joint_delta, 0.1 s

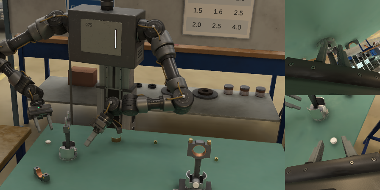R joints 44 57 -106 123 18 -30 -130, 415 -176 63, 57 57 -58, 71 -71 0, 49. L joints 39 35 -75 115 -23 -54 27, 482 71 62, 56 -42 -71, 83 25 50, 26. Torso joints 794. Camera 1977 725 969, -89 -24 -38, -28 96 4

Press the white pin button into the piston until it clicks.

R502499500499497499503500 L500500500500500500500500
